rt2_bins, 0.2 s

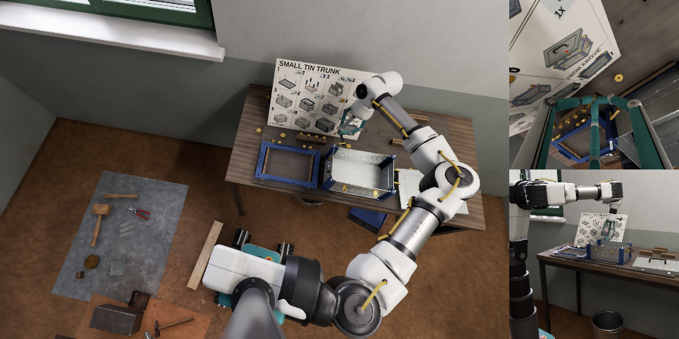R 668 -185 101, -8 17 -98, -91 -42 0, 1, tips 0 -9 199, 4 4 198, -4 4 198. Base. Camera 45 8 1049, 34 11 -93, 29 -96 -1

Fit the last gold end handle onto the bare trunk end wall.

0 124 129 165 121 133 96 250 128 128 128 128 128 128 128 128 128 128 128 128
